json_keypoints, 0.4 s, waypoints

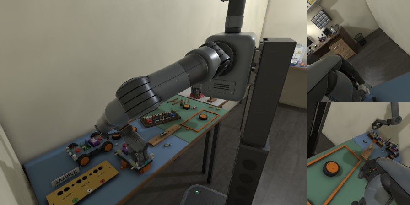R 268 -369 121, 0 1 -100, 12 99 1, 31, tips 17 14 109, 27 79 110, 6 44 75, -13 40 67. L 316 357 84, -7 1 -100, 100 -5 -7, 5, tips 17 -36 123, 25 -61 125, 6 -53 122, -14 -42 57. Base. Camera -37 802 632, 46 -78 -42, -87 -49 -4
{"right": {"points": [268.2, -369.6, 241.3, 264.6, -394.4, 121.2, 270.6, -343.4, 121.4], "thumb": [17.1, 13.7, 109.2], "index": [26.9, 79.1, 110.1], "middle": [5.6, 44.0, 74.8], "ring": [-13.1, 40.2, 66.7]}, "left": {"points": [324.4, 356.2, 203.3, 328.8, 356.8, 82.7, 303.9, 358.1, 84.4], "thumb": [17.1, -35.6, 122.6], "index": [24.7, -60.7, 124.7], "middle": [5.6, -53.5, 121.8], "ring": [-13.5, -42.4, 56.9]}, "base": [0.0, 0.0, 0.000]}

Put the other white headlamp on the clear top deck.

{"right": {"points": [267.4, -369.8, 241.4, 263.9, -394.6, 121.2, 269.9, -343.6, 121.5], "thumb": [17.0, 13.2, 109.2], "index": [27.0, 79.3, 110.9], "middle": [5.6, 44.0, 74.9], "ring": [-13.2, 40.2, 66.7]}, "left": {"points": [322.2, 354.4, 199.1, 324.4, 355.2, 78.7, 304.5, 356.3, 80.0], "thumb": [20.0, -45.9, 119.4], "index": [23.8, -50.6, 121.3], "middle": [5.6, -54.0, 121.6], "ring": [-13.3, -42.0, 57.1]}}
